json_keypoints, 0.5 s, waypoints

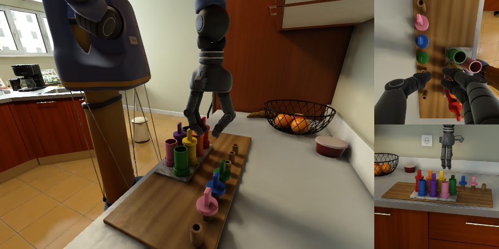R 604 -614 170, -1 0 -100, -94 35 1, 21, tips 0 -23 177, 15 21 178, -15 21 178. Base. Camera 617 -1074 365, -15 92 -37, 99 15 -2
{"arm": {"points": [605.2, -614.1, 290.4, 623.4, -621.2, 170.2, 584.7, -606.9, 170.6], "thumb": [0.0, -22.9, 176.9], "index": [15.2, 21.2, 177.8], "middle": [-15.2, 20.6, 178.0]}, "base": [0.0, 0.0, 0.000]}

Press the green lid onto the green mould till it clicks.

{"arm": {"points": [639.7, -644.6, 271.3, 659.2, -652.0, 151.3, 619.9, -638.9, 151.3], "thumb": [0.0, -22.8, 177.0], "index": [15.2, 20.5, 177.7], "middle": [-15.2, 20.9, 178.1]}, "base": [-0.4, 0.2, 0.000]}
